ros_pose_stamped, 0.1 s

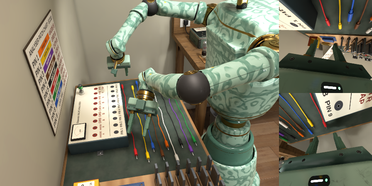R 548 -229 96, -5 -41 -91, 99 -10 -1, 50. L 525 222 97, 37 69 -62, -89 46 -1, 50. Base. Camera 576 848 699, -9 -82 -56, -99 15 -6
right_pose: {position: {x: 0.5481, y: -0.2289, z: 0.0965}, orientation: {x: 0.725, y: 0.656, z: -0.160, w: 0.138}}
right_gripper: {position: 0.0500}
left_pose: {position: {x: 0.5253, y: 0.2219, z: 0.0973}, orientation: {x: -0.467, y: 0.770, z: 0.223, w: 0.374}}
left_gripper: {position: 0.0500}
base: {forward: 0.0000, left: 0.0000, turn_left: 0.000}

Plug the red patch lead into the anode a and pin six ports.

right_pose: {position: {x: 0.5477, y: -0.2289, z: 0.0919}, orientation: {x: 0.727, y: 0.654, z: -0.159, w: 0.138}}
left_pose: {position: {x: 0.5268, y: 0.2220, z: 0.0918}, orientation: {x: -0.464, y: 0.772, z: 0.220, w: 0.375}}
base: {forward: 0.0000, left: -0.0001, turn_left: 0.000}
